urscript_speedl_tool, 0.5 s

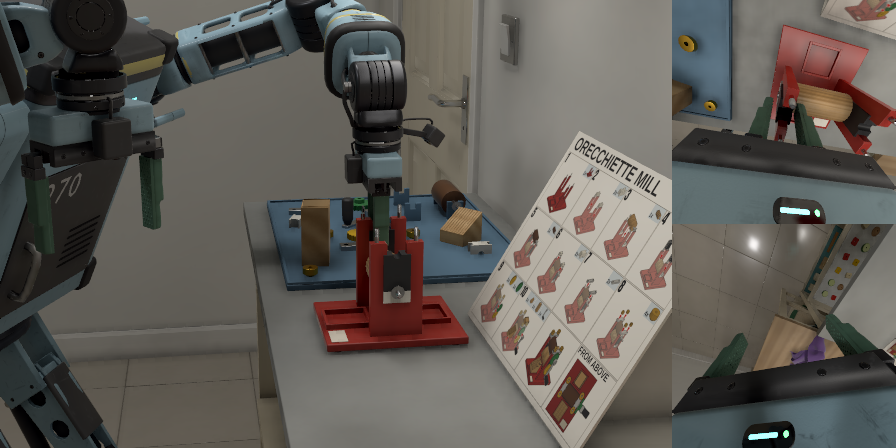R -235 289 971, 0 100 0, 72 0 69, 110. L 58 421 1383, 2 100 0, 13 0 -99, 31. Base. Camera 543, 0 28 96, 100 1 0

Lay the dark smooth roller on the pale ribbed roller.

speedl(in_tool([0.000, 0.000, 0.000, 0.00, 0.00, 0.00]), a=5) # right
rq_move(0) # right
speedl(in_tool([0.005, -0.002, -0.100, 0.01, 0.00, 0.01]), a=5) # left
rq_move(184) # left
set_base([0.000, 0.000, 0.000])
